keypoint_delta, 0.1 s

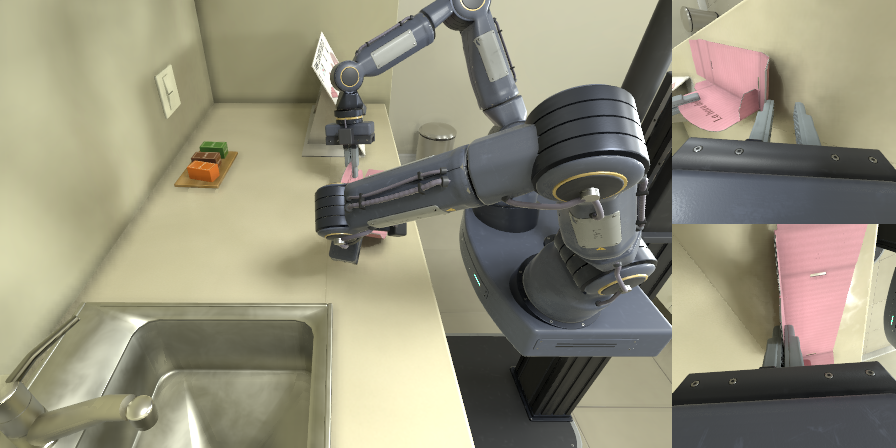R 41 487 850, 8 95 -29, 95 -16 -26, 1. L 40 506 608, 17 77 62, -21 64 -74, 24. Base. Camera 555, 0 61 80, 100 0 0

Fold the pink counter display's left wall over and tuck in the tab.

R503502500501500499493502502 L511484527494502499496496506 B500500500
